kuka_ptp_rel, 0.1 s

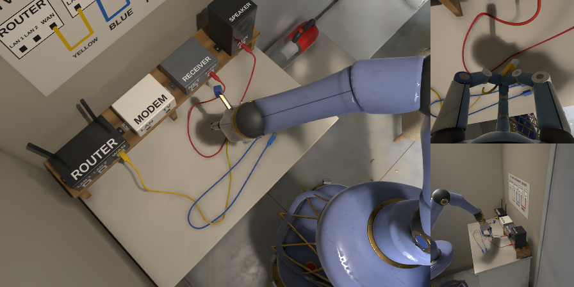R joints 31 33 39 115 122 -37 12, 539 -37 89, 26 -18 -95, -79 -61 -11, 1, tips 0 -9 132, 7 3 130, -6 6 133. Torso joints 478. Camera 408 256 996, 15 -24 -96, -86 -51 -1

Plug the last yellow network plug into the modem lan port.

PTP_REL {A1 3.25, A2 -0.22, A3 1.10, A4 2.49, A5 -1.60, A6 8.98, A7 -1.29}
GRIP(0.0)
